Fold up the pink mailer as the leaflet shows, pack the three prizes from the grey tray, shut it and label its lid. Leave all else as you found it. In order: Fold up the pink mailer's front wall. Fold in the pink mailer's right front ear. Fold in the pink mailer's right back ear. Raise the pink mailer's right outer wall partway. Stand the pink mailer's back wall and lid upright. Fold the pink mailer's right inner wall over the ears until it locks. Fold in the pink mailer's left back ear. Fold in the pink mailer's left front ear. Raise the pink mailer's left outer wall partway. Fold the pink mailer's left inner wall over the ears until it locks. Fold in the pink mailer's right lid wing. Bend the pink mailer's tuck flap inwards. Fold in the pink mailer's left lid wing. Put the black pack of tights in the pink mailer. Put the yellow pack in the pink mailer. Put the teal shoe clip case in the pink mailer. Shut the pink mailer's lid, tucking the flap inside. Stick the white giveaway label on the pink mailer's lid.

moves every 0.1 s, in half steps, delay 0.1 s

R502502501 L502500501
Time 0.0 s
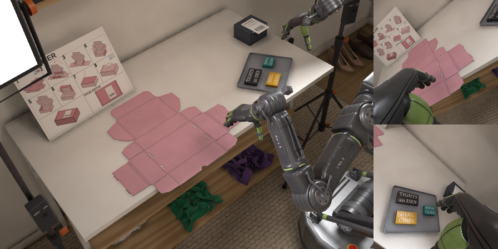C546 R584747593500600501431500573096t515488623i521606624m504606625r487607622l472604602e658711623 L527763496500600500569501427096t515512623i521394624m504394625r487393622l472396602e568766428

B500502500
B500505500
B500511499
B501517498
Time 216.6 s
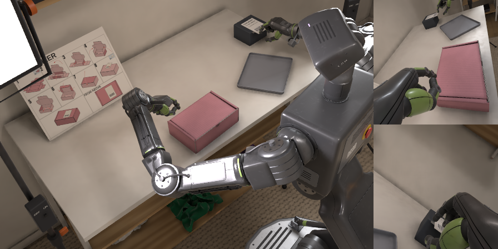C546 R562778653446574540443433547017t515524624i515569625m506543574r490540566l479539559e648734570 L460768517521598497471503404000t533422595i529390621m506460564r490463559l478462554e467743430

R516488515513510512500e503518492
R520490517513512510500e503516492
R522492517511512508500e503514492
R524494515510512507500e505512494
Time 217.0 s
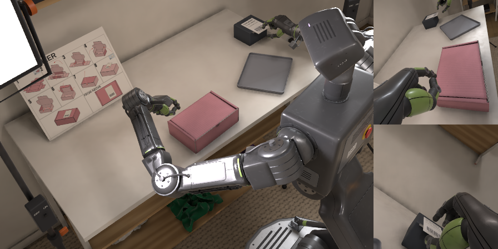C546 R565775657443565550453424545017t515524624i515569625m506543574r490540566l479539559e649738569 L460768517521598497471503404000t533422595i529390621m506460564r490463559l478462554e467743430

R524496515510514507500e505510494
R522496514509512504500e502510494
R519498511506510502500e502510494
R517500508504508501500e502506497
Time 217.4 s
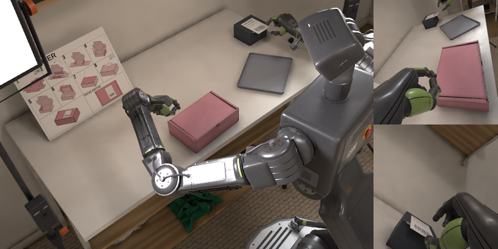C546 R570774661445559559461419543017t515524624i515569625m506543574r490540566l479539559e650741567 L460768517521598497471503404000t533422595i529390621m506460564r490463559l478462554e467743430

R512502504502506501500
R506498502502504501500
hold
hold
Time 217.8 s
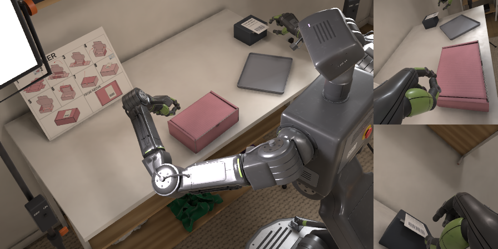C546 R572774662447557562463418544017t515524624i515569625m506543574r490540566l479539559e650742567 L460768517521598497471503404000t533422595i529390621m506460564r490463559l478462554e467743430

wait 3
R502502497
hold
R501500498
hold
hold
R493518502506500505500
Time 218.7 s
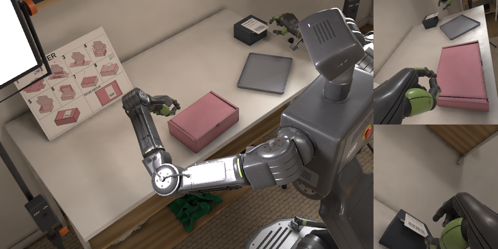C546 R572774662447557562463418544017t515524624i515569625m506543574r490540566l479539559e650742567 L460768517521598497471503404000t533422595i529390621m506460564r490463559l478462554e467743430

R482542511514500511500
R472544517513500512500
R471524523507500508500
R479510522505500504500
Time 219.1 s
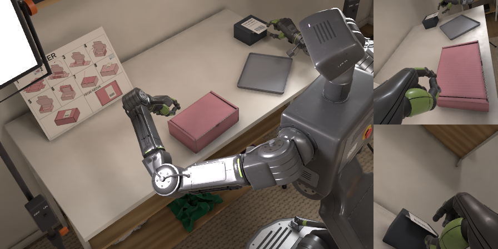C546 R569780665444549566468413538017t515524624i515569625m506543574r490540566l479539559e641749568 L460768517521598497471503404000t533422595i529390621m506460564r490463559l478462554e467743430

R485506516
R491504508
hold
hold
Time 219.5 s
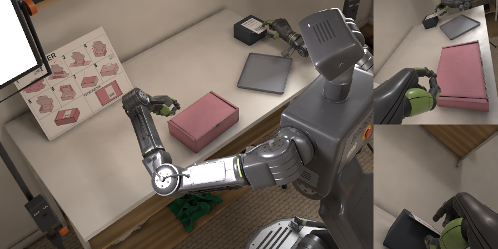C546 R565781669443547567469412536017t515524624i515569625m506543574r490540566l479539559e633751569 L460768517521598497471503404000t533422595i529390621m506460564r490463559l478462554e467743430

Rt500505500i500495500
hold
Rt500505500i500495500
Rt500504500i500495500
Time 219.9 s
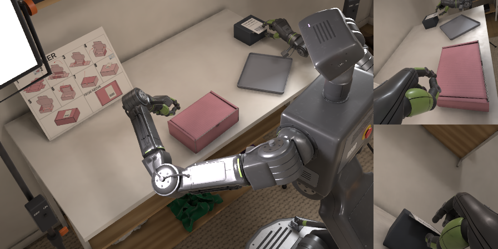C546 R565781669443547567469412536010t515529624i515565625m506543574r490540566l479539559e633751569 L460768517521598497471503404000t533422595i529390621m506460564r490463559l478462554e467743430

Rt500503500i500495500
Rt500503500i500495500
Rt500504500i501495500
Rt500504500i501495500
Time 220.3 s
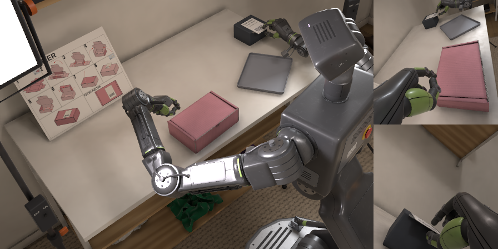C546 R565781669443547567469412536003t515533624i516558626m506543574r490540566l479539559e633751569 L460768517521598497471503404000t533422595i529390621m506460564r490463559l478462554e467743430

Rt500504500i501495500
Rt500504500i500495500
Rt500504500i500495500
Rt500504500
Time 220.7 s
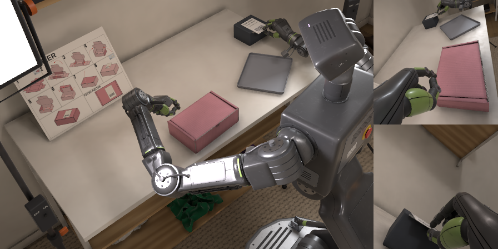C546 R565781669443547567469412536000t515537624i516554626m506543574r490540566l479539559e633751569 L460768517521598497471503404000t533422595i529390621m506460564r490463559l478462554e467743430

R498492499t500504500
R497466500t500501500i500498500
R499444502t501505498i501495498m500500499r500500499l500500499
R505438496t501507497i501493497m500500497r500500497l500500498
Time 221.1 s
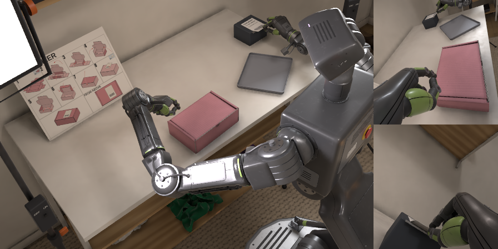C546 R564776670443547567470412536000t515539625i517549625m506543574r490540566l479539559e634750570 L460768517521598497471503404000t533422595i529390621m506460564r490463559l478462554e467743430

R510438490t500508497i501493498l501500497
R515438484t500509497i501492497m500500497r500500497
R518442479t501510497i502491497m500500497r500500497l501501498
R521444475t502511496i502489496m500500497r500500497l500500498e549464491
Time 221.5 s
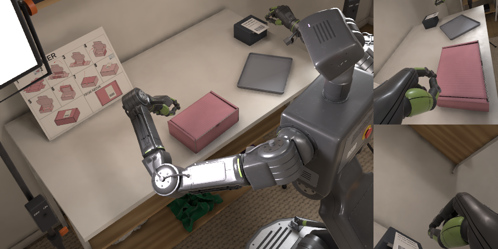C546 R567763667443547567469412536000t514540624i517549625m506543571r490540562l479539556e643745569 L460768517521598497471503404000t533422595i529390621m506460564r490463559l478462554e467743430

R519452477m500500497r500500497l500500498e540464493
R511474486t502510497i501492497m500500497r500500497l500500498e524476495
R502492494t501503499i500499500m500500497r500501498l500501498e506494499
Ri500501500m500501500r500502500l500501500
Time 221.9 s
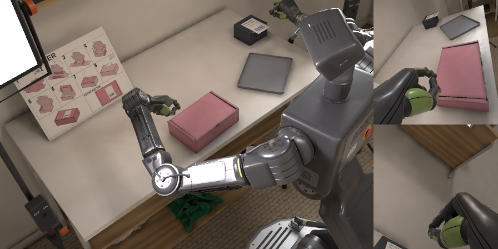C546 R570755664443548567469412536000t514539624i517549625m506544567r490540559l479540554e652738567 L460768517521598497471503404000t533422595i529390621m506460564r490463559l478462554e467743430

Rt501503499m500500503r500501503l500500502
Rt501504499m500500504r500500504l500499503
hold
Rm500500502l501500502
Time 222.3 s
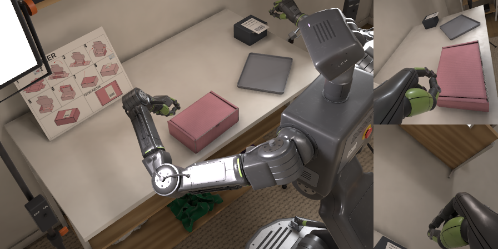C546 R569755664443547567469412536000t514538625i518549625m506544570r490541562l478540556e651738567 L460768517521598497471503404000t533422595i529390621m506460564r490463559l478462554e467743430

Rr500500501l501500501
hold
hold
Rt501504499
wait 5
Rt500503498
hold
Rt500504498
Rt501505499i501500500m500500499r500500499
R501506498i500501500l500500499
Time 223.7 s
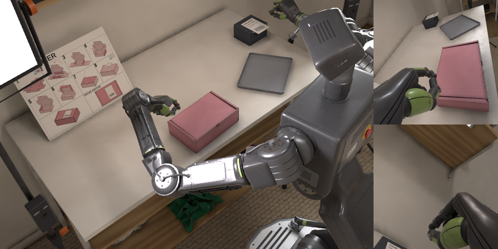C546 R569755664443547567469412536000t514537624i518548625m506544571r490541563l479540557e651738567 L460768517521598497471503404000t533422595i529390621m506460564r490463559l478462554e467743430

R501524498t501498500i500508502m500500501r500500501l500500501
R501538498t500489500i498519502m500500503l500500502
R500544500498500499500t500485500i498518501m500500504r500500502
R500544500i498517499r500500502l500500502
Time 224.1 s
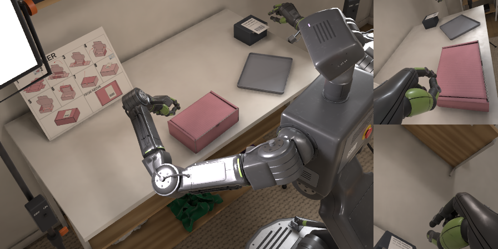C546 R570761664443548567469412536005t514531624i517559627m506544572r490541564l479540558e650740567 L460768517521598497471503404000t533422595i529390621m506460564r490463559l478462554e467743430

R500546500498500499500i499509499
R500546500t501499500i499505500
R500544500500500497500r500499501
R499542502
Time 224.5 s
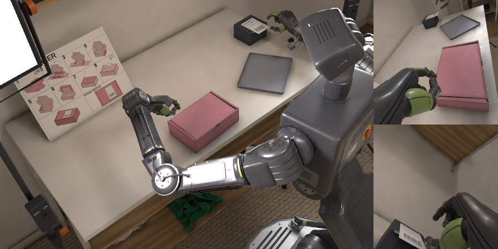C546 R569771665443549566468413537020t515523624i516571626m506544574r490541565l479539560e647745567 L460768517521598497471503404000t533422595i529390621m506460564r490463559l478462554e467743430

R496542505498500499500t500501500
R493540510
R484530518502500501500
R477520525503500502500
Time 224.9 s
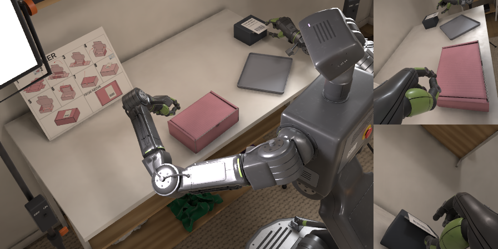C546 R568779667443550566468413538019t515524624i515571626m506544574r491540566l479540560e641749568 L460768517521598497471503404000t533422595i529390621m506460564r490463559l478462554e467743430

R478512523503500502500
R482508517
R489506512
R492504507502500501500
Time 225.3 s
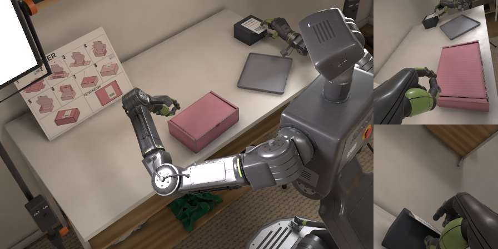C546 R564782672443548567469412536019t515524624i515571626m506544574r491540566l479540560e629751570 L460768517521598497471503404000t533422595i529390621m506460564r490463559l478462554e467743430

hold
hold
hold
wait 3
R501500498
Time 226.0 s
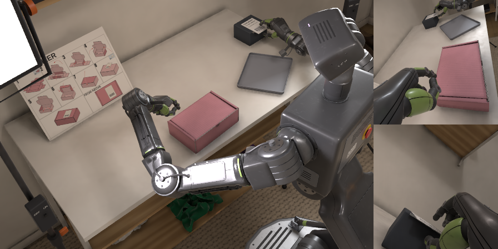C546 R563782673442547567469412535019t515524624i515571626m506544574r491540566l479540560e626752571 L460768517521598497471503404000t533422595i529390621m506460564r490463559l478462554e467743430

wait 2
R501498498t500502500i500497500
Rt500504500i500495500
Rt500504500i500495500
Rt500504500i500495500
Rt500504500i500495500
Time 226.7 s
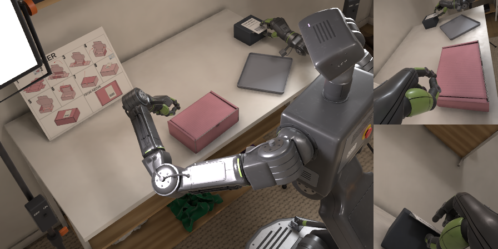C546 R563782673442547567469412535013t515527624i515567626m506544574r491540566l479540560e626752571 L460768517521598497471503404000t533422595i529390621m506460564r490463559l478462554e467743430

Ri500494500
Rt500503500i501494500
Rt500503500i501494500
Rt500504500i501494500
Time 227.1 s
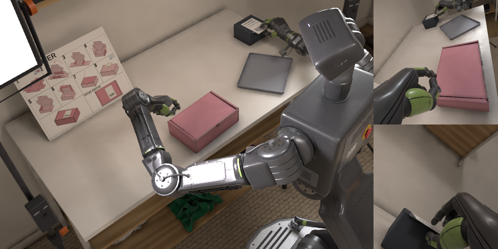C546 R563782673442547567469412535005t515531624i516560626m506544574r491540566l479540560e626752571 L460768517521598497471503404000t533422595i529390621m506460564r490463559l478462554e467743430

Rt500504500i501494499
Rt500504500i500495499
Rt500504500i500496499
Rt500504500i499500500
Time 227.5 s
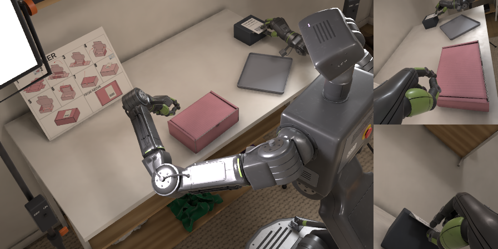C546 R563782673442547567469412535000t515536624i517554626m506544574r491540566l479540560e626752571 L460768517521598497471503404000t533422595i529390621m506460564r490463559l478462554e467743430

Rt500501500i500499500
Rt500504498i501493498m500500499r500500499l500500499
Rt501508497i502488496m500500497r500500497l500500497
Rt501510496i502487495l501500497
